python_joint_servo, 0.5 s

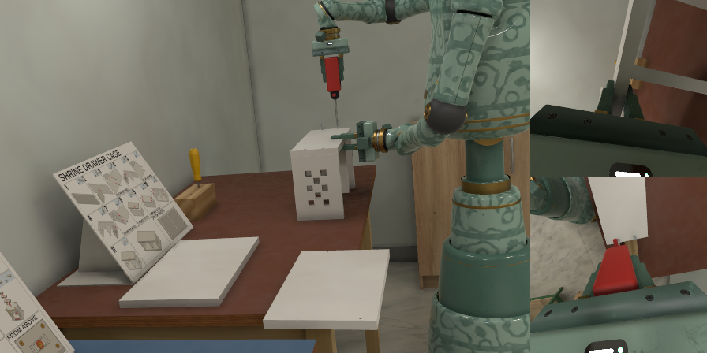R joints 77 64 -75 115 123 -115 1, 394 -307 1163, 0 1 -100, 100 -6 0, 42. L joints 18 2 -81 75 -62 -69 35, 393 -100 991, 95 -31 0, 0 1 -100, 17. Torso joints 506. Base. Camera 301 1728 1297, 16 -96 -21, -98 -14 -11
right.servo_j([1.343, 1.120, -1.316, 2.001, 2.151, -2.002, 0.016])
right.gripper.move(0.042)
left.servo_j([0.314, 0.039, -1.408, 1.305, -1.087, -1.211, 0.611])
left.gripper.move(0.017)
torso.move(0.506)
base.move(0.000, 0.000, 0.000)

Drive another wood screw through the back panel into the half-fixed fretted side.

right.servo_j([1.308, 1.119, -1.322, 1.994, 2.103, -1.972, 0.006])
right.gripper.move(0.032)
left.servo_j([0.311, 0.032, -1.408, 1.283, -1.067, -1.206, 0.581])
left.gripper.move(0.000)
torso.move(0.505)
